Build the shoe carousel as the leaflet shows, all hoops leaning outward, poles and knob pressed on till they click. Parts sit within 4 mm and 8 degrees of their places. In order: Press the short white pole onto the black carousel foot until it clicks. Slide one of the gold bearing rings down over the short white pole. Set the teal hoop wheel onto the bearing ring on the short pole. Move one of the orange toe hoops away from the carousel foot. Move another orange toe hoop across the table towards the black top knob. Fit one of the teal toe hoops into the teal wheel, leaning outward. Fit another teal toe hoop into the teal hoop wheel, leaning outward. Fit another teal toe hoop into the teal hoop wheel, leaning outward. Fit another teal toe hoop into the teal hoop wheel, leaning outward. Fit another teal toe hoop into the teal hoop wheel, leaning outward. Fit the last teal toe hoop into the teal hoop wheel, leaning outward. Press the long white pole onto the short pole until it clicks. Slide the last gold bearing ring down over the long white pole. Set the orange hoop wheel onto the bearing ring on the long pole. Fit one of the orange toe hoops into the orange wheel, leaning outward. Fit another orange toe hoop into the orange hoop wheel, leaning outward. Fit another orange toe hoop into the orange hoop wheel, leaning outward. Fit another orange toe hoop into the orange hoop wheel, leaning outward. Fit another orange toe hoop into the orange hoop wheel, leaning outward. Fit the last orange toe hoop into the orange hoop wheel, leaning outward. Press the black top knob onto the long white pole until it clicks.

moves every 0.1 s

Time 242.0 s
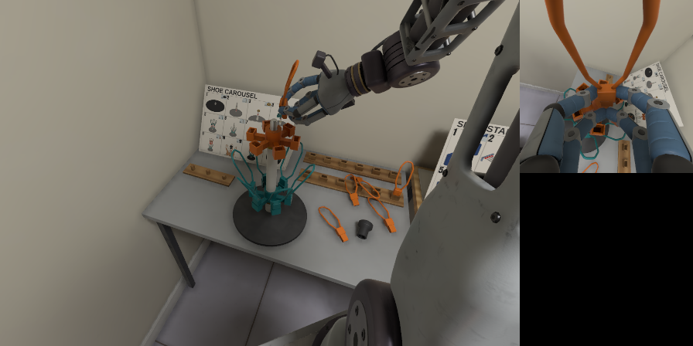C544 R515576380427558536523472593019t519483646i518519646m482504645r482495645e542473290 E481544

R525522500485502513500
R521524501485501513500
R516524501487500512500
R511522501489500511500
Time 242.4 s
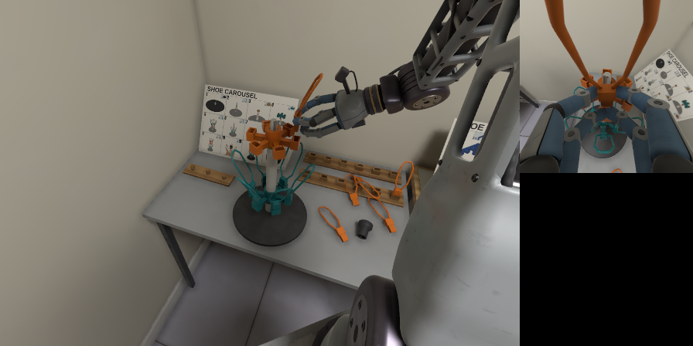C545 R523585379417550526527495596019t519483646i518519646m482504645r482495645e551480305 E481544

R505513500493500506500
R502506500497500502500
hold
hold
